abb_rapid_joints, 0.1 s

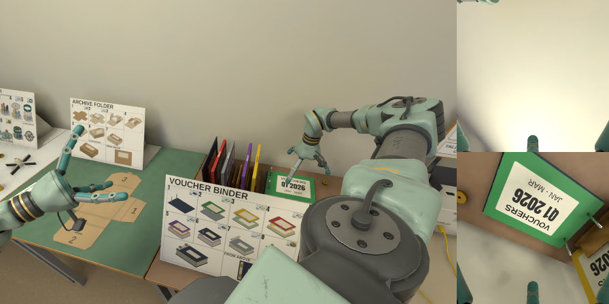R joints 78 96 -109 76 -99 70 111, 246 -709 123, 0 0 -100, 89 45 0, 142, tips 0 -101 134, 87 51 134, -87 51 134. L joints 74 19 -87 75 -18 44 38, 541 -148 363, -8 -100 -1, 50 -3 -87, 142, tips 0 109 127, 95 -55 129, -95 -55 129. Torso joints 480. Base. Head -49 40. Camera 82 -68 724, 50 -57 -65, -75 -66 0
T_ROB_R: MoveAbsJ [77.9,95.9,-109.4,75.7,-99.4,69.8,111.0], vmax, fine, tool0;
T_ROB_R: g_MoveTo 142.1;
T_ROB_R: Set_thumb [0.0,-100.6,134.0];
T_ROB_R: Set_index [87.2,50.6,134.1];
T_ROB_R: Set_middle [-87.5,50.5,134.0];
T_ROB_L: MoveAbsJ [73.6,18.8,-87.4,75.5,-17.7,43.8,38.0], vmax, fine, tool0;
T_ROB_L: g_MoveTo 142.1;
T_ROB_L: Set_thumb [0.0,109.0,127.0];
T_ROB_L: Set_index [95.1,-55.1,128.8];
T_ROB_L: Set_middle [-95.1,-55.0,128.8];
Set_torso [479.7];
Set_base [0.0,0.0,0.0];
Set_head [-48.9,40.3];

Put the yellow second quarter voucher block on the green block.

T_ROB_R: MoveAbsJ [78.3,96.6,-107.3,77.2,-101.9,72.8,109.9], vmax, fine, tool0;
T_ROB_R: Set_thumb [0.0,-96.6,138.0];
T_ROB_R: Set_index [83.2,47.6,138.1];
T_ROB_R: Set_middle [-83.5,48.5,138.0];
T_ROB_L: MoveAbsJ [73.6,18.9,-87.4,75.6,-17.7,43.7,38.0], vmax, fine, tool0;
T_ROB_L: Set_thumb [0.0,109.5,126.6];
T_ROB_L: Set_index [95.3,-55.2,128.6];
T_ROB_L: Set_middle [-95.3,-55.2,128.6];
